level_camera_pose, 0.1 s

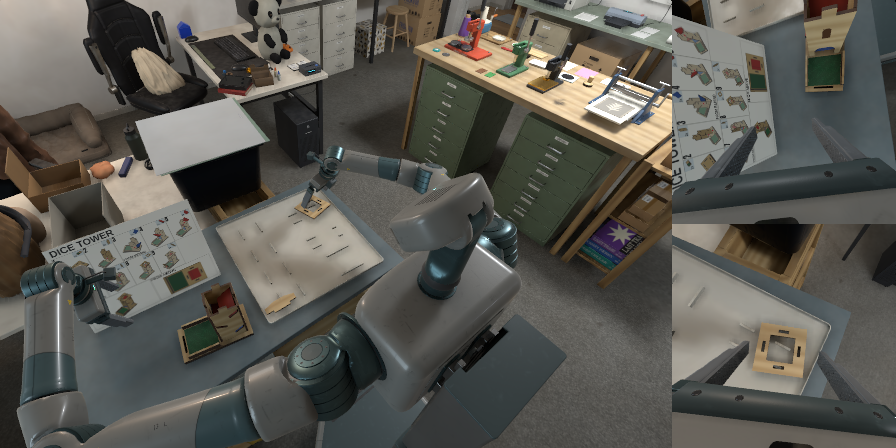R -69 1010 1054, -30 93 22, 61 1 80, 127. L -571 863 465, 0 95 32, 55 27 -79, 102. Base. Camera 1087, 1 75 66, 100 -2 0
R483752514470593522561501580127 L357716366500595532555527421102 B500500500

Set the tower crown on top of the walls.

R480759515471593521561501579127 L346705366478594527553535423102
